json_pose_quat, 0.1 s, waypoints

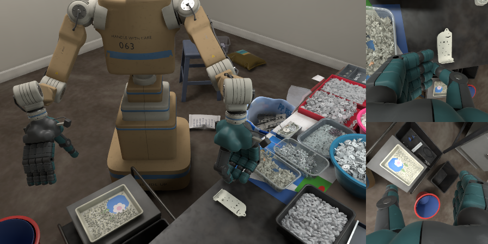R 647 -251 690, 34 22 -91, 92 -25 29, 156, tips 0 -96 181, 43 93 184, 14 93 184, -14 93 184, -43 93 184. L 765 352 769, 26 2 -97, 64 -76 15, 0, tips 0 22 181, 43 5 172, 14 5 172, -14 5 172, -43 5 172. Camera 1357 188 1457, -78 1 -63, 1 100 0
{"right": {"position": [0.647, -0.251, 0.690], "rotation": [0.021, 0.763, 0.612, 0.209], "gripper": 0.156, "thumb": [0.000, -0.096, 0.181], "index": [0.043, 0.093, 0.184], "middle": [0.014, 0.093, 0.184], "ring": [-0.014, 0.093, 0.184], "little": [-0.043, 0.093, 0.184]}, "left": {"position": [0.765, 0.352, 0.769], "rotation": [0.035, 0.928, 0.348, 0.127], "gripper": 0.000, "thumb": [0.000, 0.022, 0.181], "index": [0.043, 0.005, 0.172], "middle": [0.014, 0.005, 0.172], "ring": [-0.014, 0.005, 0.172], "little": [-0.043, 0.005, 0.172]}}

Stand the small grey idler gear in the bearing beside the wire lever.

{"right": {"position": [0.647, -0.251, 0.691], "rotation": [0.016, 0.765, 0.609, 0.207]}, "left": {"position": [0.769, 0.347, 0.770], "rotation": [0.030, 0.942, 0.310, 0.126], "thumb": [0.000, 0.019, 0.180]}}
